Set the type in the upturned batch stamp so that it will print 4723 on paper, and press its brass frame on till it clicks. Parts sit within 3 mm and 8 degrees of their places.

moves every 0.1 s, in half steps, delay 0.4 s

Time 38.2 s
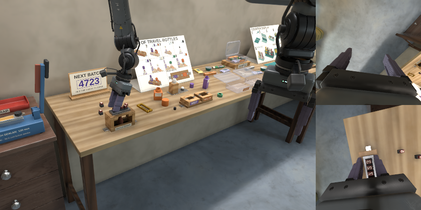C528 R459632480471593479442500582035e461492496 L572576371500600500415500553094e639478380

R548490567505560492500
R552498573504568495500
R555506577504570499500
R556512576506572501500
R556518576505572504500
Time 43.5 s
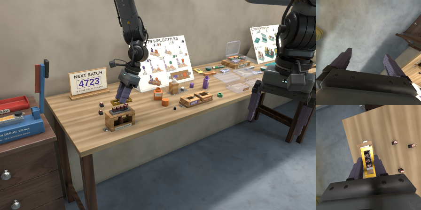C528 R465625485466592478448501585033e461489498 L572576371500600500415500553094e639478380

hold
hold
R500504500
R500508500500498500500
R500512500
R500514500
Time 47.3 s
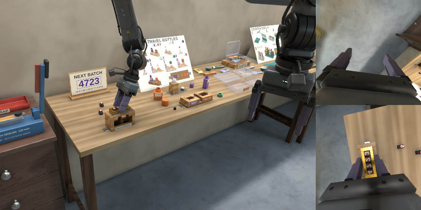C528 R464633484466591476442500581053e462497497 L572576371500600500415500553094e639478380

R503468501
R506446506
R515430512
R524424518
R531426523
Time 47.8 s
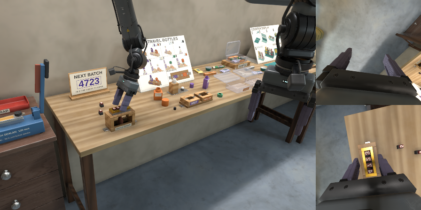C528 R464631484466591476442500582055e462496497 L572576371500600500415500553094e639478380

R531438523
R528454520
R521472515
R513484508
Re502496506
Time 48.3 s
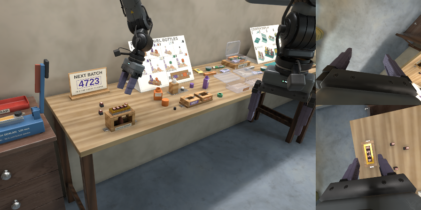C528 R470612488466591476442500582055e460481499 L572576371500600500415500553094e639478380

R501498502
hold
hold
hold
hold
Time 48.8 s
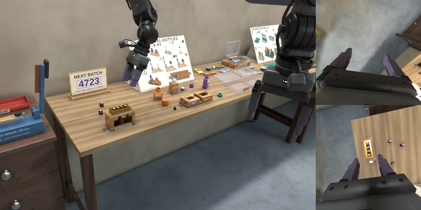C528 R474606491466591476442500582055e461476500 L572576371500600500415500553094e639478380

hold
hold
hold
hold
hold
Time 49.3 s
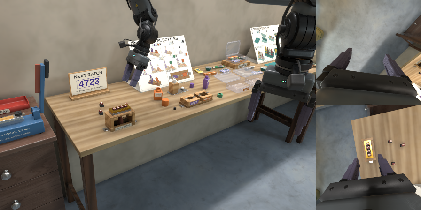C528 R474606491466591476442500581055e461476500 L572576371500600500415500553094e639478380

hold
hold
hold
hold
hold
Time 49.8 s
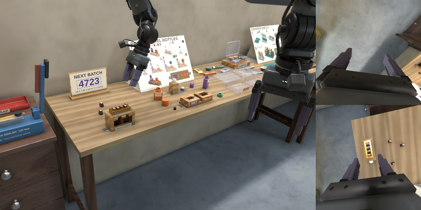C528 R474606491466591476442500581055e461476500 L572576371500600500415500553094e639478380

done
